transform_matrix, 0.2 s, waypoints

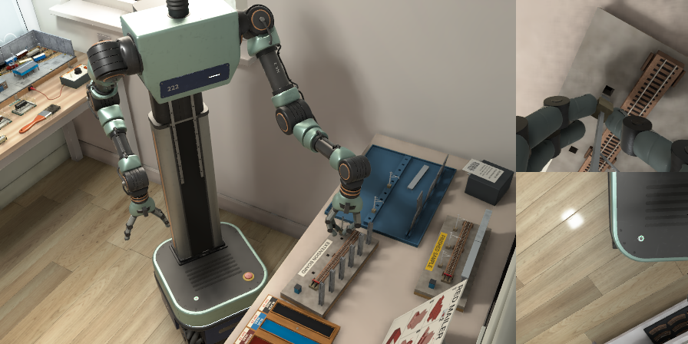R 99 -241 670, 0 0 -100, -1 100 0, 126, tips 0 -75 146, 12 74 147, -12 74 147. L 584 255 845, 2 -13 -99, 63 77 -9, 9, tips 0 11 145, 12 -11 144, -12 -20 147. Base. Camera 1613 -503 2139, -70 33 -64, 45 89 -4
right matrix: -1.000 -0.009 -0.004 0.099 -0.009 1.000 -0.002 -0.241 0.004 -0.002 -1.000 0.670; gripper: 0.126; thumb: 0.000 -0.075 0.146; index: 0.012 0.074 0.147; middle: -0.012 0.074 0.147
left matrix: -0.778 0.627 0.016 0.584 0.620 0.773 -0.133 0.255 -0.096 -0.094 -0.991 0.845; gripper: 0.009; thumb: 0.000 0.011 0.145; index: 0.012 -0.011 0.144; middle: -0.012 -0.020 0.147
base: 0.000 0.000 0.000

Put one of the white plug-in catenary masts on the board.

left matrix: -0.778 0.628 0.019 0.584 0.621 0.772 -0.135 0.256 -0.099 -0.093 -0.991 0.839; gripper: 0.000; thumb: 0.000 0.006 0.143; index: 0.012 -0.007 0.142
